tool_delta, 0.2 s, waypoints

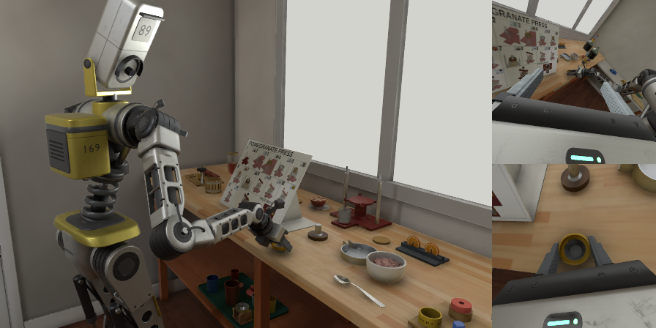R 113 530 1173, 48 71 52, 73 0 -68, 54. L -270 204 1505, 85 22 -49, -39 -37 -84, 110. Base. Camera 551, 0 22 98, 100 0 0

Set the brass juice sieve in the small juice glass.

R511503489500500500494 B500500500
